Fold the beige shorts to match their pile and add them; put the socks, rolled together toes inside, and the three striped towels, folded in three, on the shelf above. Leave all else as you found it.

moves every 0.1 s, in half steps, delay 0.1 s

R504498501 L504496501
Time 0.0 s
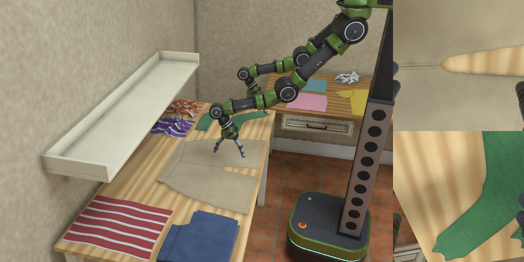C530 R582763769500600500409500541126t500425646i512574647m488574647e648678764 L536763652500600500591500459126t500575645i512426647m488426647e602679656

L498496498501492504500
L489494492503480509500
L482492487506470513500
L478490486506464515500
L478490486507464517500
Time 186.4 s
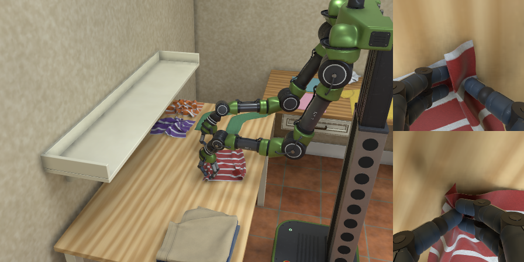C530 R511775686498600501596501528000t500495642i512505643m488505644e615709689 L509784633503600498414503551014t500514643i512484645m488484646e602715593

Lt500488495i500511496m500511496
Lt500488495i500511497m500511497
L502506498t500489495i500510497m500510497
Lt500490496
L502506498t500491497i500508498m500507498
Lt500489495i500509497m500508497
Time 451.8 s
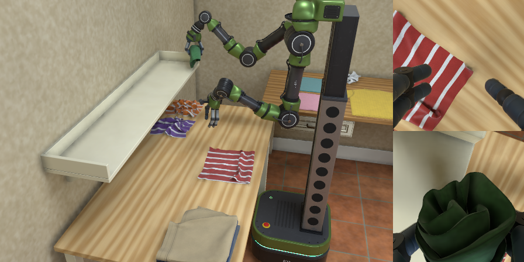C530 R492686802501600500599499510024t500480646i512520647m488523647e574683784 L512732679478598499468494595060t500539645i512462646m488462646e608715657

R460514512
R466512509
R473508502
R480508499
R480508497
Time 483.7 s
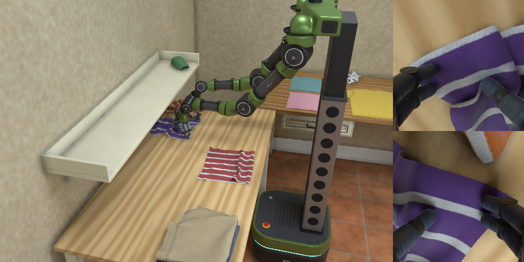C530 R486784774501600500596499528050t500466646i512533647m488533647e588712769 L474784735501600499433502574051t500535645i512467647m488467647e561711683

R506500501i500501500m500501500 L507502495498500498500t500499501i500501500m500500499
Ri500499500m500499500 L505502497i500501500m500501500
Rm500498500 Lt500498501
hold
Rt500501500 L505502497503500505500t500497500
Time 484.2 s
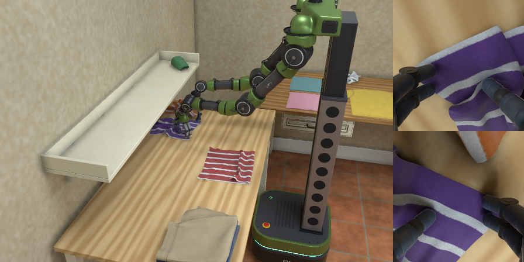C530 R487784775502600500596498528051t500465646i512534647m488534647e588713769 L474783734502600498433503574052t500535646i512467647m488467647e561711683

L505498497512500512500
L505496493521500519500
L505494491527500524500
L506498487527500524500t500500499
R502502500 L505502481521500519500t500501500
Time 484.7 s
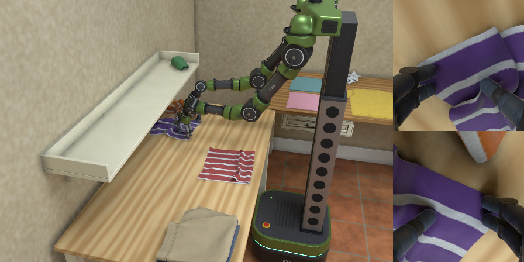C530 R487784775502600500596498528051t500466646i512533647m488533647e588713769 L475783733490599510434486574048t500533646i512467647m488468647e568717678

L502504472514500512500m500499500
L499506467t500501500
Rt500501500 L499508467502500502500i500497501m500496501
L499510467494500497500i500495501m500495501
L500510472487500490500m500494501
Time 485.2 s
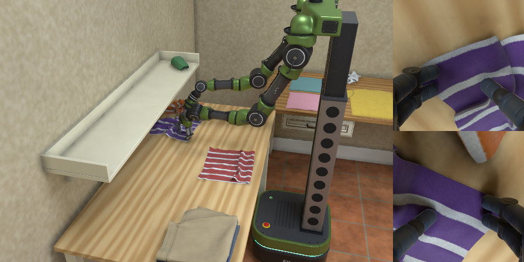C530 R487784775502600500596498528050t500466645i512533647m488533647e588712769 L475782728484597518435476572046t500534645i512471646m488471646e574721673

L499512480481500481500i500493501m500493501
L498510488475500476500m500492501
L497508495471500475500i500492501
L498506500477500480500m500493501
L500504500486500488500i500494501m500495501
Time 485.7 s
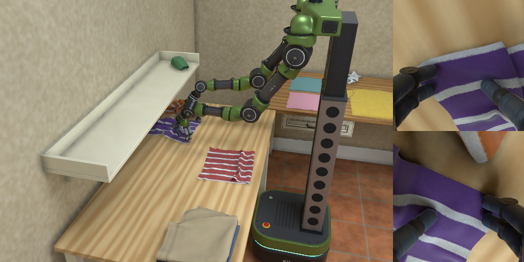C530 R487784775502600500596498528050t500467645i512533647m488533647e587712769 L474784724499600501433498574051t500534645i512467646m488466646e567716676

Rt500499500 Li500496501m500497501
Lt500498500i500502500m500502500
Lt500493499i500507499m500507499
Lt500488498i500512498m500511498
Lt500502501i500502500m500502500
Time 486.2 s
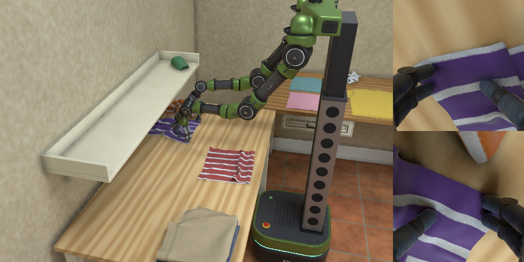C530 R487784775502600500596498528050t500466645i512533647m488533647e588712769 L474784724502600498433503574047t500531645i512467646m488467646e563714678

R502504500 L504504499
Rt500499501 Lt500509502
L502506500t500509501
R502506500 Lt500508501
Lt500508501
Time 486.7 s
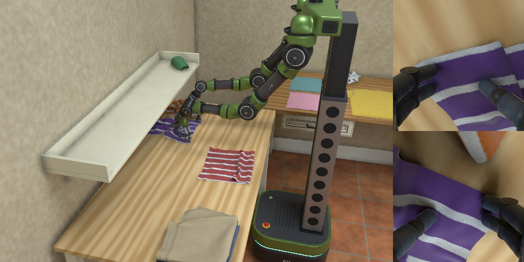C530 R487784775502600500596498528050t500466646i512533647m488533647e587712770 L474784724502600498433503574048t500532645i512468647m488467647e563714678

Rt500503500i500497500m500497500 Lt500500501i500502500m500502500
R502508498t500508499i500493499m500493499 L502506500t500494499i500505499m500505499
Rt500516496i500487497m500487497 L502506502t500496501i500504500m500505500
R503506496t500525492i500481495m500481495 L504506503t500493499i500506499m500506499
Rt500523492i500482495m500482495 Lt500498501i500502501m500502501
R501502496t500513497i500488498m500488498 Lt500496500i500503500m500503500
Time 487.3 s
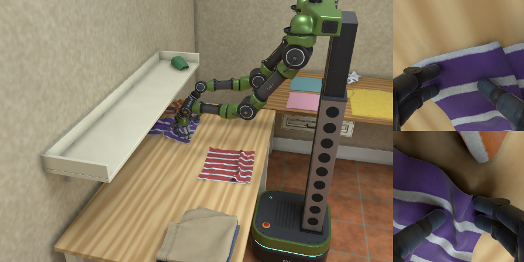C530 R487785774503600500596497528015t500486640i512518643m488518643e587712769 L474784725502600498433503574039t500529645i512473646m488473646e563714678

Rt500502501i500495500m500495500 L506504501t500490498i500508498m500508498
R501500496t500496504i500500502m500500502 L508506501t500496501i500504500m500504500
R501502496t500496503i500502502m500501502 Lt500497501i500504500m500504500
R501504496t500493504i500505503m500505503 L504504501t500502501i500499501m500499501
R501506496t500492504i500506503m500506503 L506506503t500491497i500508498m500508498
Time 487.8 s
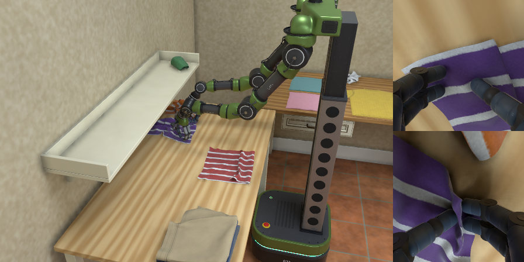C530 R487785774503600500596497528004t500490641i512511643m488511643e587712769 L474784725502600498433503574027t500522644i512478646m488478646e563714679

Rt500492503i500506503m500506503 Lt500481493i500515495m500515495
R503510496t500497502i500503502m500503502 L504506503t500478491i500518494m500518494
R505510495t500502499i500498500m500498500 L502502502t500483493i500515495m500514495
R505510495t500510496i500493498m500493498 L499500504t500490496i500511497m500510497
R505508495t500518492i500486495m500486495 L501504504t500493498i500508498m500508498
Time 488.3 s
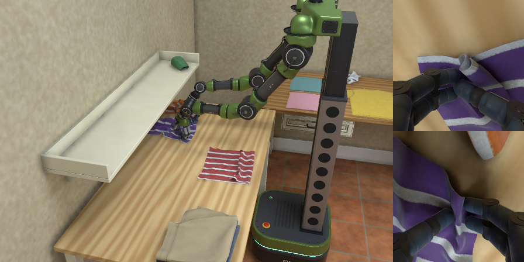C530 R486784773502600501596498528011t500486643i512514645m488514645e586712769 L475785726502600497433504574000t500503637i512494641m488494641e563714679

Rt500517492i500486495m500486495 L502506502t500493498i500508498m500508498
R503504496t500514493 L504508503t500492497i500508497m500509497
R503506494i500488496m500488496 L504508503t500491497i500509497m500509497
L504508503t500491496i500509497
Ri500488495m500488495 Lt500491496m500509497
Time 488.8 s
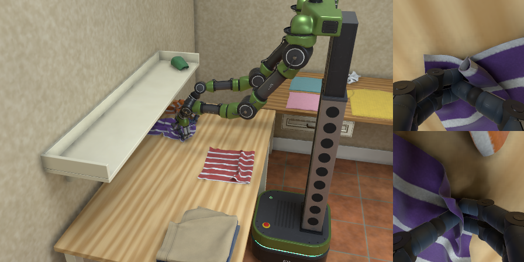C530 R486785773502600501596498528000t500493641i512508643m488508643e586712769 L475785726502600497433503574000t500501639i512496642m488496642e563713679

R503508496t500515492i500488495 L504508501t500490495i500510496m500510496
Rm500488495 L504508501
Li500510496m500510496
Lt500490495
R500500500 L500500500500500500500t500508506i500497504m500497504
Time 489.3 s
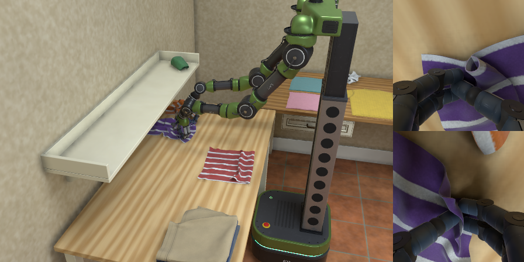C530 R486785772502600501596498528000t500493641i512508644m488508643e586711769 L475785727502600497433503574000t500501639i512497642m488497642e563713679

hold
Lt500505505i500498503m500499503
Lt500501503i500501502m500501502
Lt500499502i500502501m500502501
L504504499502500500500t500509502i500491501m500491501
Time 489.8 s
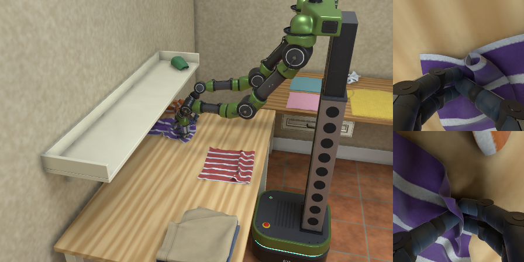C530 R486785773503600500596497528000t500493641i512508644m488508644e586711769 L474784727502600497433503574000t500505644i512496646m488496646e563713680

L500490500507500507500t500513501i500488500m500487500
L499476504514500512500t500510501i500491500m500491500
L497464504518500515500t500515500i500489500m500489500
L502464498518500515500t500505500i500495500m500496500
L503472494514500512500t500510500i500489500m500489500
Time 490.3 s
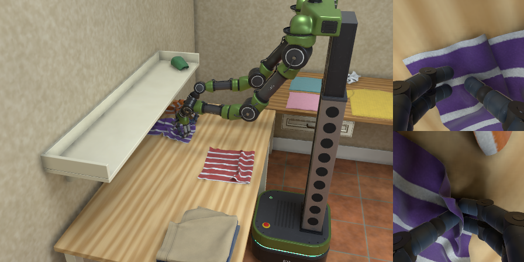C530 R486785773503600500596497528000t500493641i512508644m488508644e586711769 L473780728495600506433493574019t500519646i512484646m488483646e568717676

L503482494511500510500t500503500i500495500m500495500
L502490498t500511500i500488500m500488500
L502498500t500504500i500496500m500496500
L502504502t500510500i500490500m500490500
L502508502
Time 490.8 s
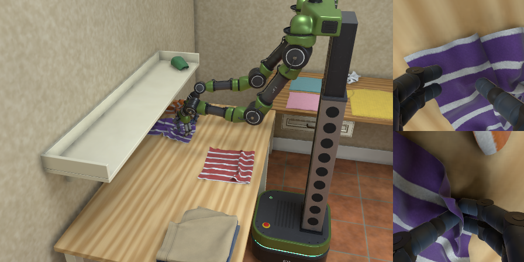C530 R486785773503600500596497528000t500493641i512508644m488508644e586711769 L474777727490599512434485573040t500529646i512473646m488473647e571719674

L502508502
L502508500m500497500
L502510500498500500500
L502510500498500498500
L502512500496500497500
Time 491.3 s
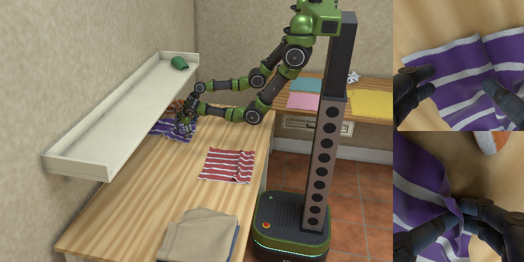C530 R486785773503600500596497528000t500493641i512508644m488508644e586711769 L474779727490599511434485573052t500535646i512466646m488466646e570719675

L500510500496500497500
L500510500494500497500
L500508500495500495500
L502510502493500493500
L502510502491500491500
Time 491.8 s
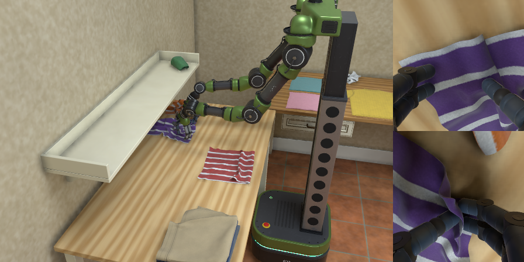C530 R486785773503600500596497528000t500493641i512508644m488508644e586711769 L473782727493599507433490574053t500536646i512466646m488466646e568717676

L500508502487500490500
L500506502487500490500
L500504500491500493500
L502502500
hold
